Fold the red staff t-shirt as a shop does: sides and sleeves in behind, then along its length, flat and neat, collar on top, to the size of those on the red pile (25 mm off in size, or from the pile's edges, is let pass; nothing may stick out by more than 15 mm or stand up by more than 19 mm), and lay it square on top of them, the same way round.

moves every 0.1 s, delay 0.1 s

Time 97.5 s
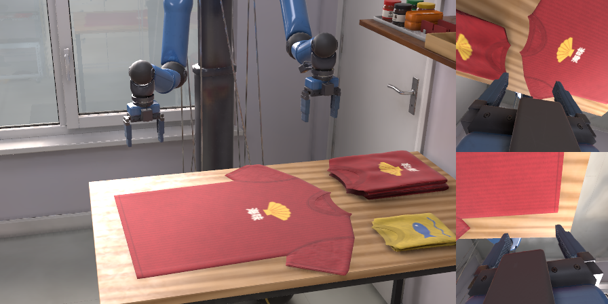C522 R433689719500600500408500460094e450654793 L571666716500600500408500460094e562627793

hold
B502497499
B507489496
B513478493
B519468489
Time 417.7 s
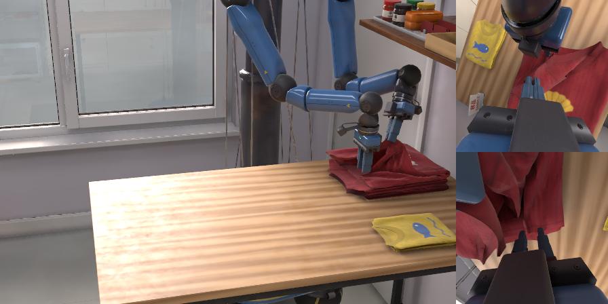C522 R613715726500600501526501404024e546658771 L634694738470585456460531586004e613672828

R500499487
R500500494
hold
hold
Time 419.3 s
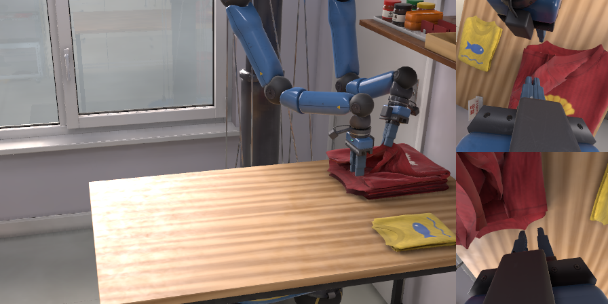C522 R605713717503600500528500404024e542659768 L631696733474589463463526589004e613670822

R486499492501500499500 L493505492504501497500
R486499492501500498500 L493505492504501497500
R486499492501500497500 L492506491504501497500
R485499492501500497500 L492507491505501497500
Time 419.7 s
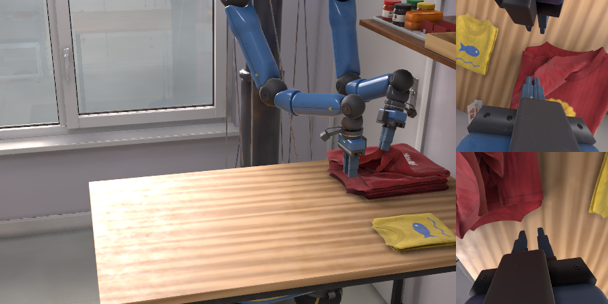C522 R598713713505600501529500404024e538661767 L627699729478593470466521592004e613669818

R484499491501500497500 L492507490505501497500
R484500491500500497500 L492508490504501496500
R485500492500500497500 L491508490504501496500
R486499492501500497500 L491508491504500497500
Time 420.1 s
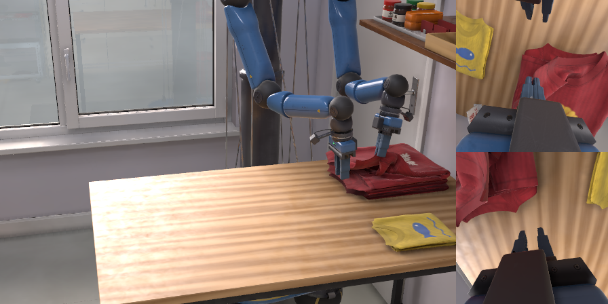C522 R591713709510599502529499404024e533663767 L623702725483596477468516593004e612668813

R486499493501500498500 L492508492504500497500
R487500494501500498500 L492508492505501497500
R489500494501500497500 L492508492505501497500
R490500493501500497500 L493509492504501497500
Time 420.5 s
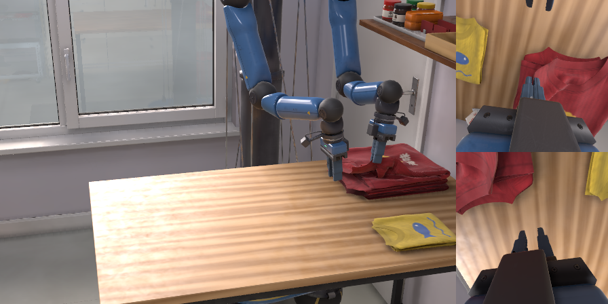C522 R585713706514599504529500404024e529664767 L620706721487598484470511595004e611666807

R490500494501500497500 L493509492504501498500
R490500495501500497500 L493509493504500498500
R490501495501500497500 L493509493504500498500
R491501495501500497500 L493509494505500498500
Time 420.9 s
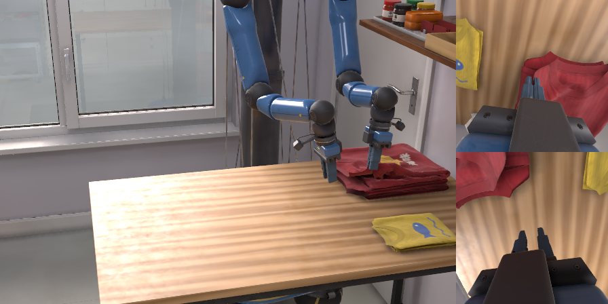C522 R580713703519598505529500404024e526664767 L616710717491599491470506595004e610663802

R492501496501500498500 L494509494505501498500
R493501497501500498500 L495509495504501498500
R494501497500500497500 L496509496503500498500
R495500497500500498500 L496508497503500498500
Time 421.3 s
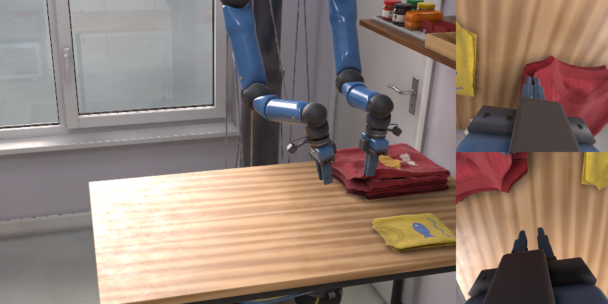C522 R577713701523597507529500404024e524665766 L614715715494600497471501596004e609660796

R495500498501500498500 L497507498503500498500
R496500498 L498507498503500498500
R497500498500500499500 L498507499503500499500
R498500499 L498506499502500499500
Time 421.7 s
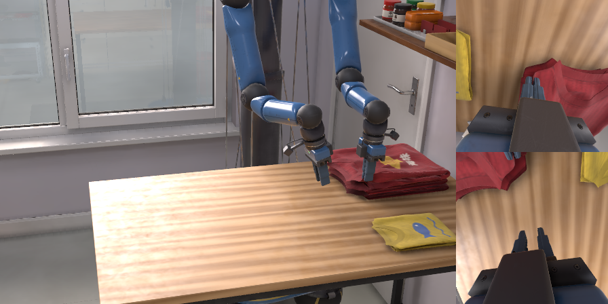C522 R575714700526596507529500404024e523665766 L613718714497600502471497596004e608658793

R499500500500500499500 L499504499502500499500
R499500500 L499503500
L499502500
L500501500
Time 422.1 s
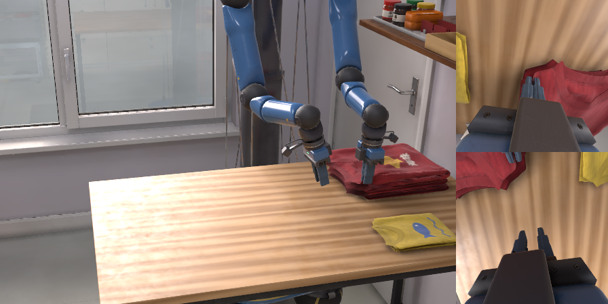C522 R574714700527596507529499404024e522665766 L612720714498600504471495596004e607656791

R500500500 L500500500
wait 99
L500500500501500500516
L500501500501500500522
L500501499
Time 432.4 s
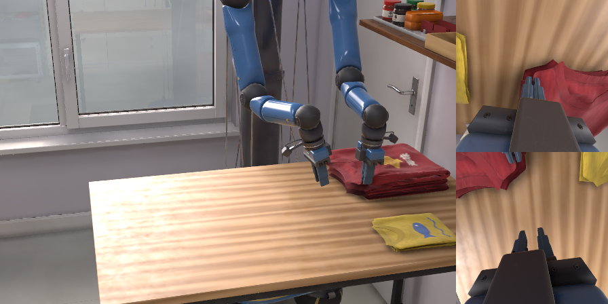C522 R574714700527596507529499404024e522665766 L612720713498600505471495596004e607656790

L501500497
L501497496
L501495496
L501492498
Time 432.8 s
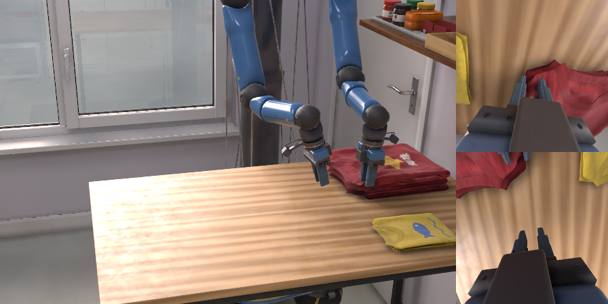C522 R574714700527596507529499404024e522665766 L613720712498600505471495596026e607655789

L501488500
L502484502
L504481505
L508482510499501500500
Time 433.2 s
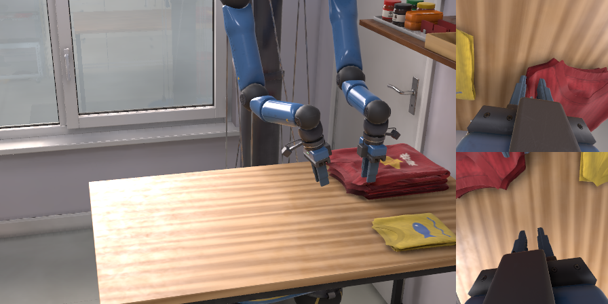C522 R574714700527596507529499404024e522665766 L613715712498600505471495596026e608655789

L512484515499501499500
L515487519499501499500
L515491520499500499500
L515495519498500499500
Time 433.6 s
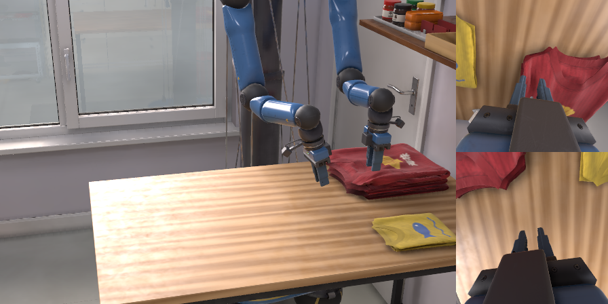C522 R574714700527596507529499404024e522665766 L618708718499600503472497596026e609659795

L513497516
L509498511499500500500
L506499506
hold
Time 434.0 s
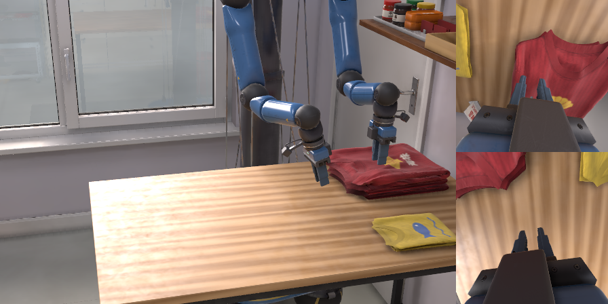C522 R574714700527596507529499404024e522665766 L624706725500600500472500596026e610663801

hold
hold
L501500503500499500496
L503501507500496500494
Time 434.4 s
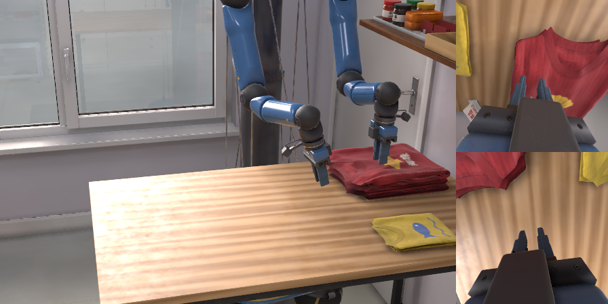C522 R574714700527596507529499404024e522665766 L625706725500600500472500596026e611663802

L506502513500492500500
L509503517500490500500
L509505518500489500497
L509507517500488499497
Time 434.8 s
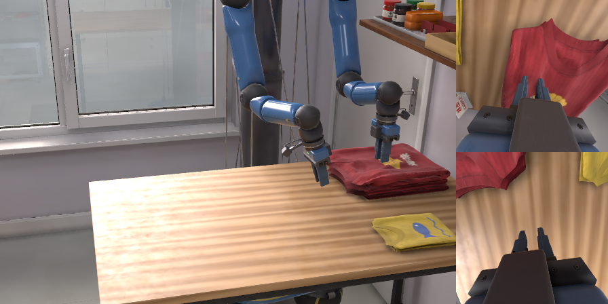C522 R574714700527596507529499404024e522665766 L628708731500600500460500592019e611665806

L508509516500488499500
L507509514500489500500
L507511513500490500500
L507514513500491500497
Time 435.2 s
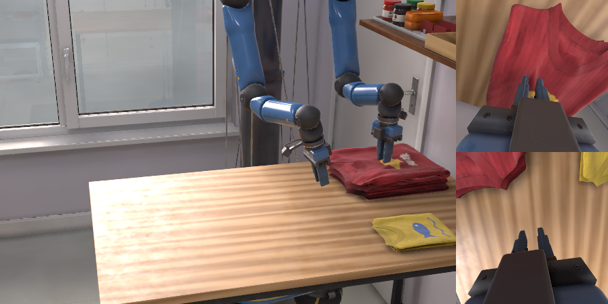C522 R574714700527596507529499404024e522665766 L631711737500600500446500584017e611668813

L505512509500494500500
L502507505500497500500
L501504502
L500504501
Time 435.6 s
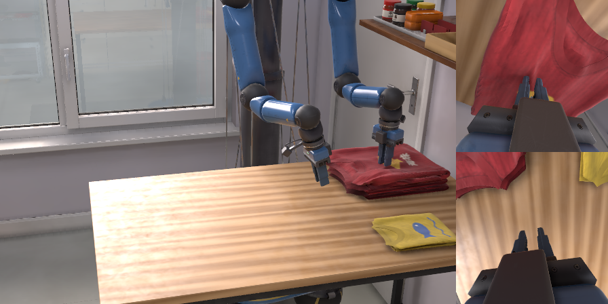C522 R575714700527596507529499404024e522665766 L633716741500600500438500579014e611669817

L500505500
L500506500
L500505500
L500505500
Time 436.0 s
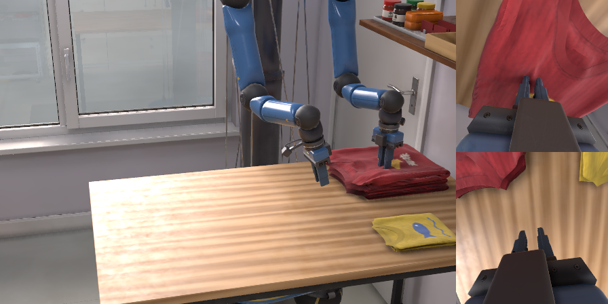C522 R574714700527596507529499404024e522665766 L633719741500600500438500579014e611669817

L500505500
L500505500
L500504500
L500503500
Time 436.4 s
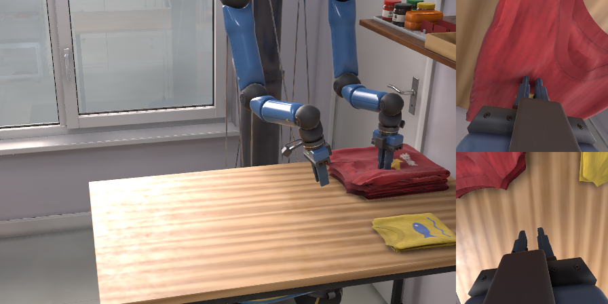C522 R574714700527596507529499404024e522665766 L633721741500600500438500579014e611669817

hold
L500501501
hold
hold
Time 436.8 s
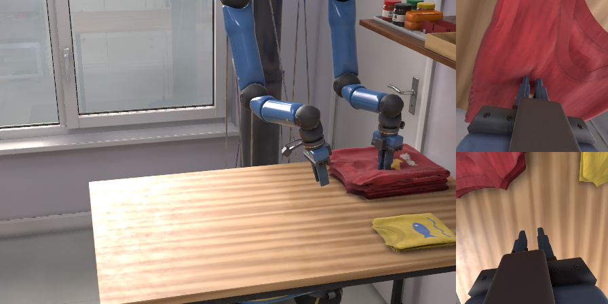C522 R574714700527596507529499404024e522665766 L633722741500600500438500579014e611669817

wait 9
L500501500500499500500
L500502500
L500502500
hold
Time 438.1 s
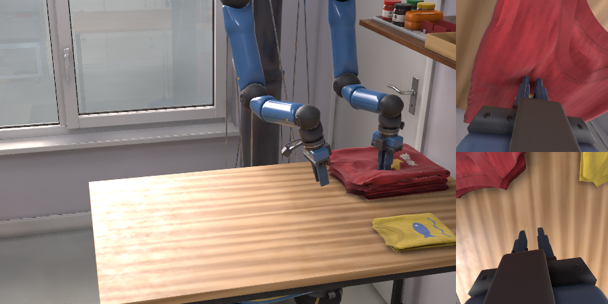C522 R574714700527596507529499404024e522665766 L633722741500600500438500578014e611669817

L499501500
hold
L500501500
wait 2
L500500500
L500498500
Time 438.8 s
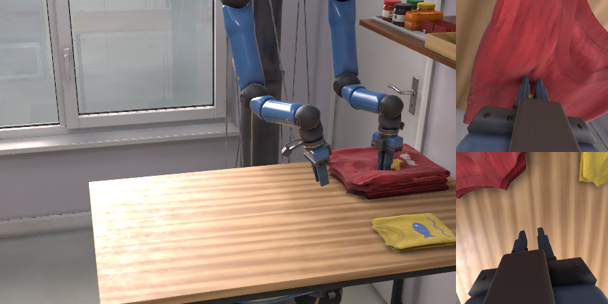C522 R574714700527596507529499404024e522665766 L633722741500600500438500578014e611669817

L500495500
L500487500
L500480500
L500479499500498500500
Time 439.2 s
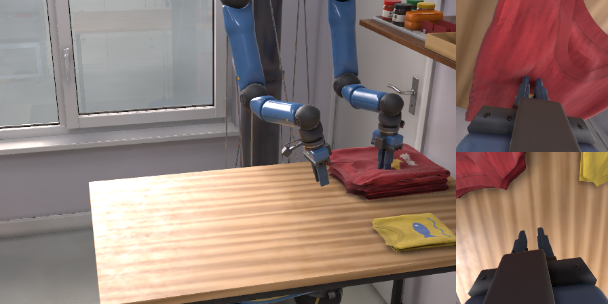C522 R574714700527596507529499404024e522665766 L633720741500600500438500578014e611669817

L499482497500496500503
L499488495500493500500
L499494493500489500506
L499497490500486500500
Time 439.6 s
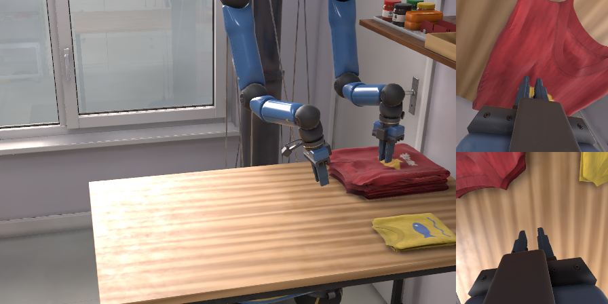C522 R574714700527596507529499404024e522665766 L633712740500600500434500575014e611669815

L499497488500484500500
L498497488500483500500
L498499488500483500506
L499500488500482500500
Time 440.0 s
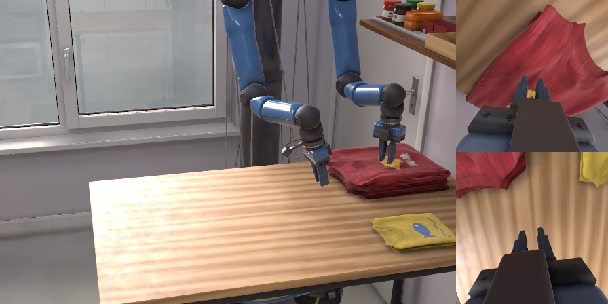C522 R575714700527596507529499404024e522665766 L632711735500600500417500556020e612667811

L499500489500482500500
L499499488500483500500
L498499488500483500505
L498499487499483500500
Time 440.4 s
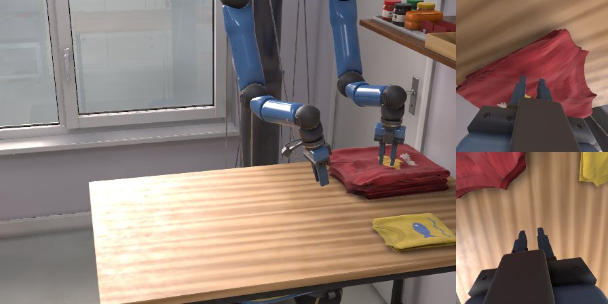C522 R574714700527596507529499404024e522665766 L632711730500600501405500532026e612665806

L498500488500483500503
L499500488500483500500
L499501488500483500503
L499502488500483500500
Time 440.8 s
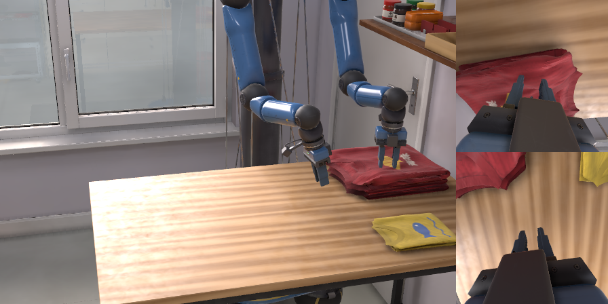C522 R574714700527596507529499404024e522665766 L631711724500600501400500506034e613662801

L498504489499483500500
L499504490499485500500
L499504492500488500503
L499504494500491500500
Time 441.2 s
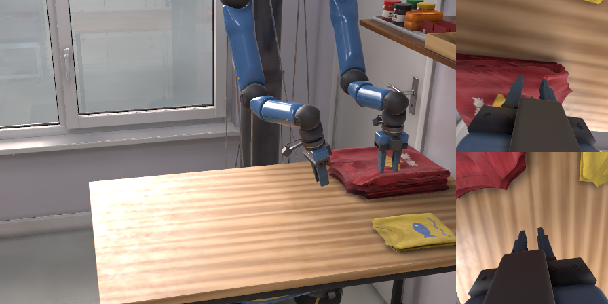C522 R574714700527596507529499404024e522665766 L630713719500600500402500481037e613660797

L499504496500495500500
L500504499500498500500
L500505500
L500508501
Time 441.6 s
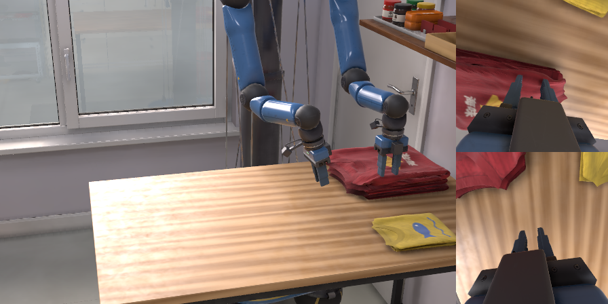C522 R574714700527596507529499404024e522665766 L630714717500600500404500472040e613659795

L500509501
L500509500
L500509500
L500509500
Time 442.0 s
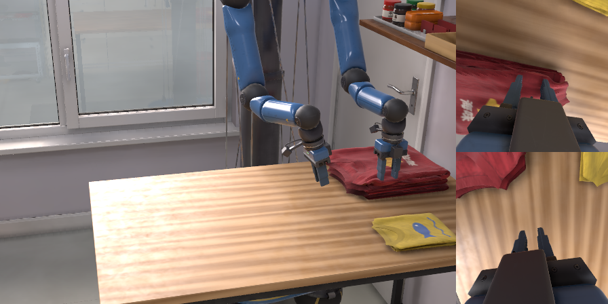C522 R574714700527596507529499404024e522665766 L630718717500600500404500472040e613659795

L500508500
L500506500
L500505501
hold
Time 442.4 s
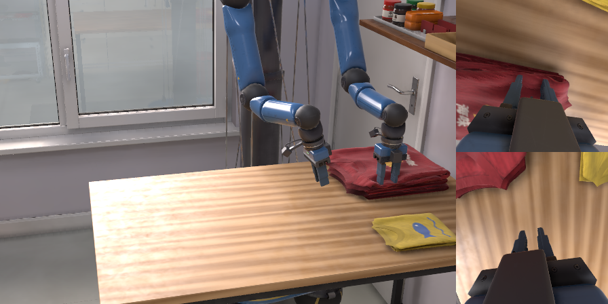C522 R574714700527596507529499404024e522665766 L630722717500600500404500472040e613659795

L500502500
L500502500
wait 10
L500504501
L499505501
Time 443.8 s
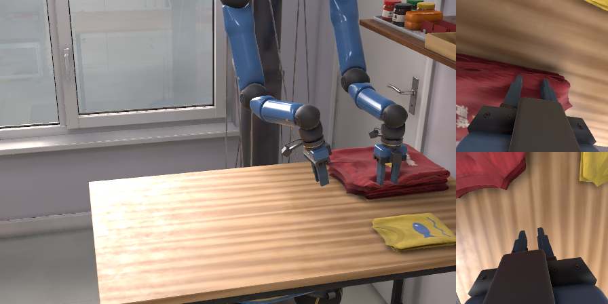C522 R574714700527596507529499404024e522665766 L630722717500600500404500472040e613659795

L499505501
L500505501
L500505501500500501500
hold
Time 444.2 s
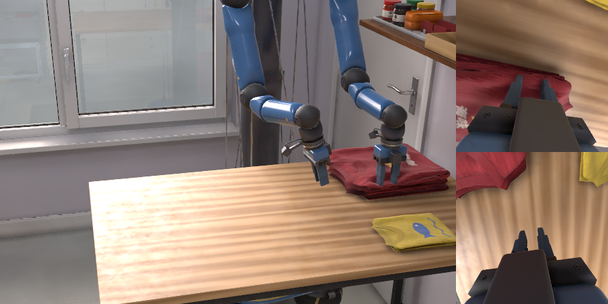C522 R574714700527596507529499404024e522665766 L630723717500600500404500472040e613659795

hold
L500504501
L500502501
L500499501
L500491501
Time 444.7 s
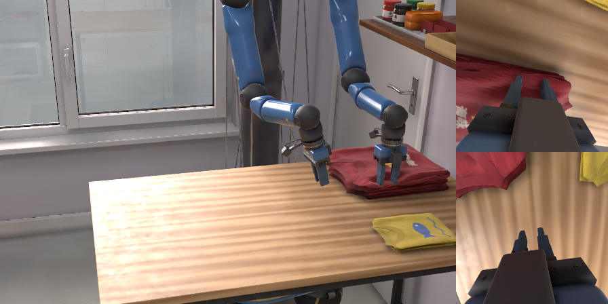C522 R574714700527596507529499404024e522665766 L630723717500600500404500472040e614659795

L500483501
L505478502
L511479504
L518486506
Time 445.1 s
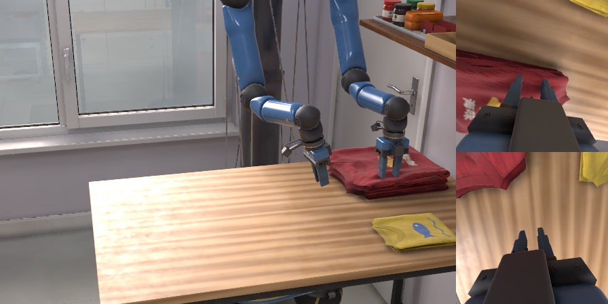C522 R574714700527596507529499404024e522665766 L632715718500600500404500472040e614659796

L524494507
L526499508
L526500508
L525501508
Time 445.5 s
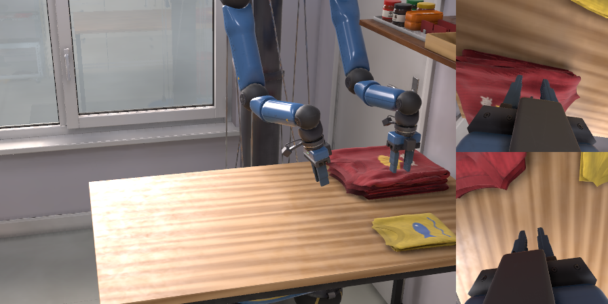C522 R575714700527596507529499404024e522665766 L642713721499600500404499472040e617659797

L524503508
L520505506
L514507504
L507507502
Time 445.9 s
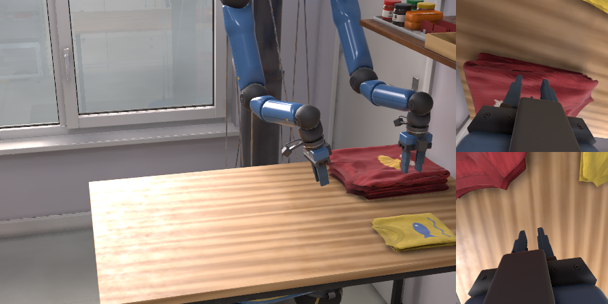C522 R574714700527596507529499404024e522665766 L652714724499600500404499472040e622659798

L502506501
L500507501
L499509501
L499510500
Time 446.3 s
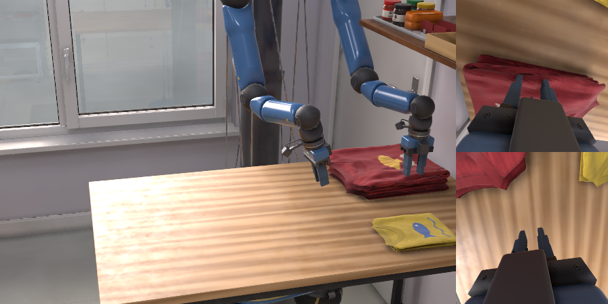C522 R574714700527596507529499404024e522665766 L653717724499600500404499472040e622659798

L500509500
L500508500
L500508500
L500507500
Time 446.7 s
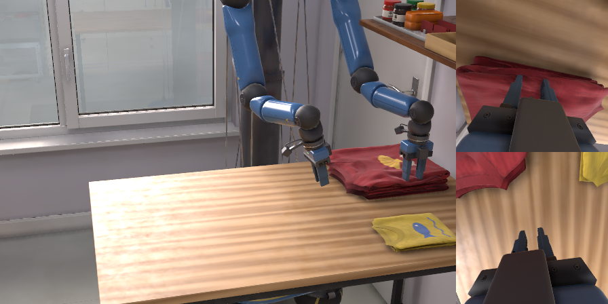C522 R574714700527596507529499404024e522665766 L653722724500600500404500472040e622659798

L500505500
L500505501
hold
L500505500
hold
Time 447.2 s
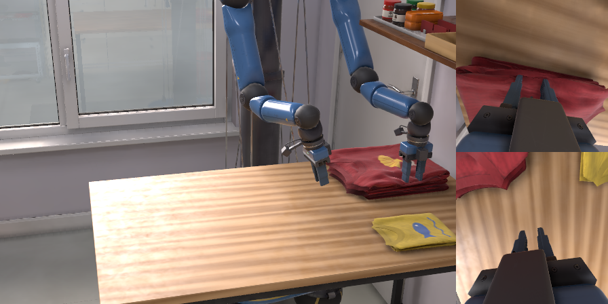C522 R574714700527596507529499404024e522665766 L653723724500600500404500472040e622659797

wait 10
L500502501
L500499501
L500491500
L501483500
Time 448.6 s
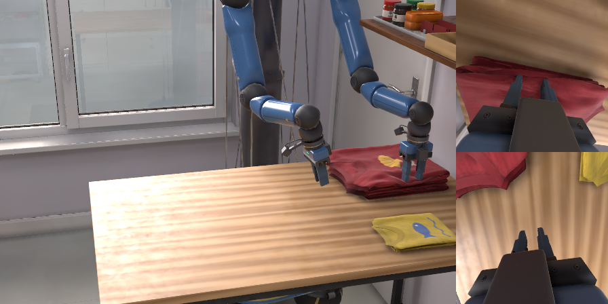C522 R574714700527596507529499404024e522665766 L653722724500600500404500472040e622659798

L505479502
L510480504
L516487506
L521494507
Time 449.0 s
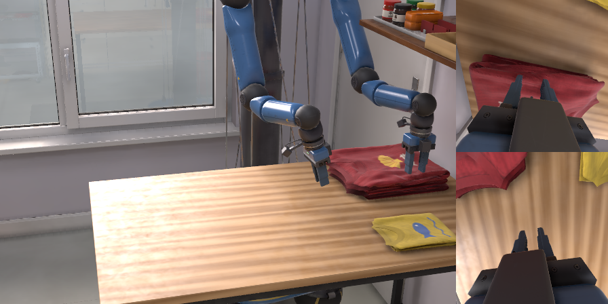C522 R574714700527596507529499404024e522665766 L655714725500600500404500472040e623659798

L523498508
L523500508
L523501508
L521501507
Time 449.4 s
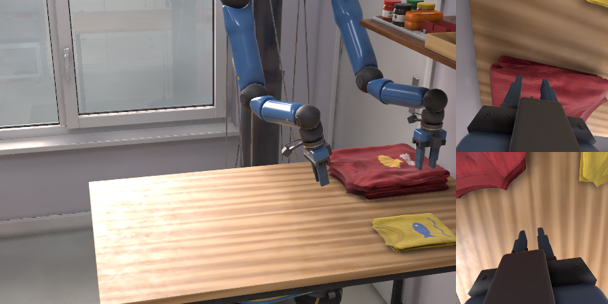C522 R575714700527596507529499404024e522665766 L665713728499600500404499472040e627658798

L517501506
L512502505
L507501502
hold
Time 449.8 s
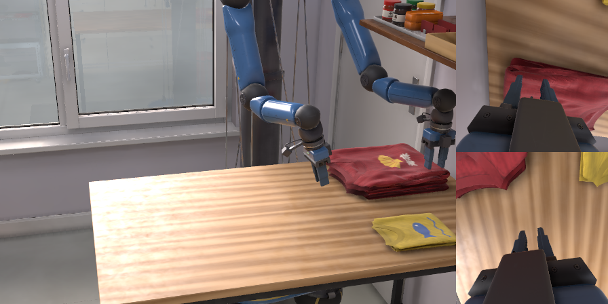C522 R574714700527596507529499404024e522665766 L673714730499600500404499472040e631657798

L500500500
hold
hold
L500502500
R500499501501500499500 L500505500500500499500
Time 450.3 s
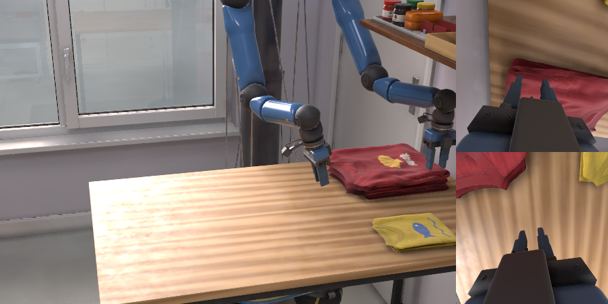C522 R574714700527596507529499404024e522665766 L673714730500600500404500472040e631656798

R499499502501500498500 L499508500
R499499502501500497500 L499510500
R498499503501500497500 L500510500
R498498504501500496500 L500510500
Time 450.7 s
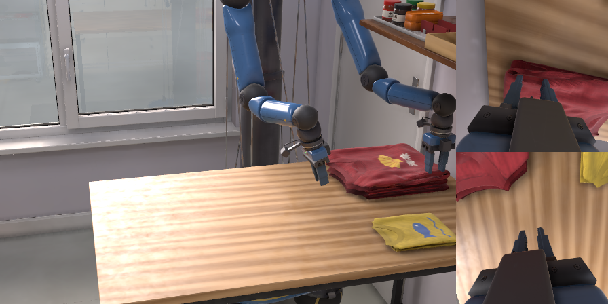C522 R574713701530595509529500404024e521666766 L673718730500600500404500472040e631657798

R498498505501500495500 L500509500
R498497505502500495500 L500509500
R498497506502500494500 L500507500
R498497506502501493500 L500505500
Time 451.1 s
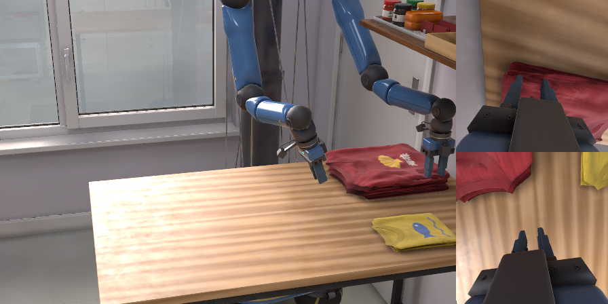C522 R573712703537592511529500404024e519667768 L673722730500600500404500472040e631656798

R497498506502501493500 L500504500
R498498506502500493500
R498498507503500493500 L500503501
R498498506503500493500
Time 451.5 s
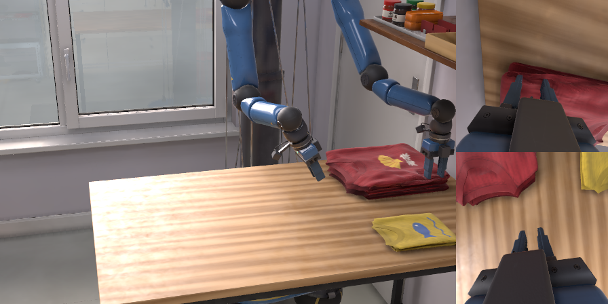C522 R572711706547587513528499404024e516668771 L673722730501600500404500472040e631656798

R498498506502500493500
R498498506502500493500
R498498507502500493500
R498498506502500494500
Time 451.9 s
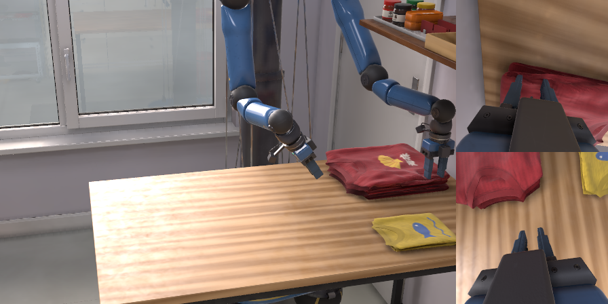C522 R571711708555582516528500404024e513669774 L673722730500600500404500472040e631656798

R498499507503500494500
R498499506503500493500
R498499506502500493500
R498499507502500493500
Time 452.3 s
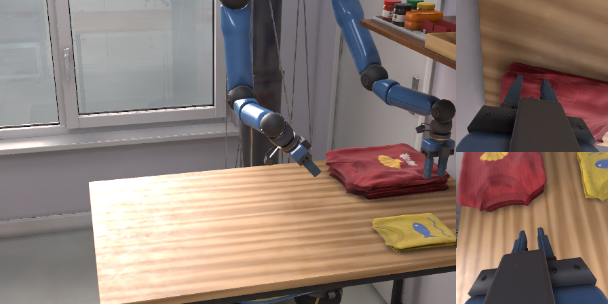C522 R570710711563575518528500404024e511670777 L673722730500600500404500472040e631656798

R498499507502500493500
R498499507502500493500
R498499507503500493500 L500500501
R498500507503500493500 L500496501
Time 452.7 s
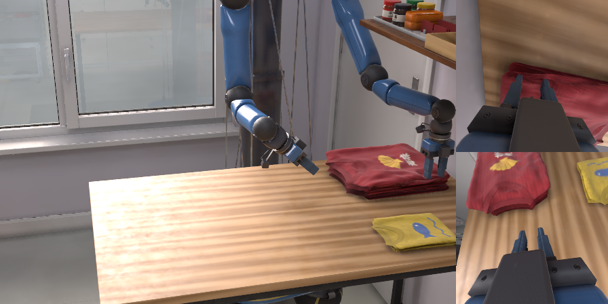C522 R569709715572567521528500404024e509671780 L673722730500600500404500472040e631656798

R498499506502500493500 L500486500
R498499507502500493500 L500475500
R497499508502500493500 L497471500
R497499508502500493500 L493474501
